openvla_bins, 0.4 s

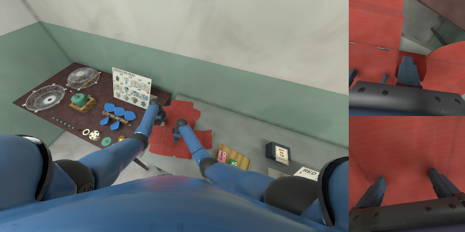R 12 167 956, -17 51 84, -14 83 -53, 94. L -94 38 983, 18 55 82, 13 -84 53, 0. Base. Camera 911, 0 -54 -84

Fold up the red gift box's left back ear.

128 128 128 128 128 128 255 162 145 145 131 106 142 0 128 128 128
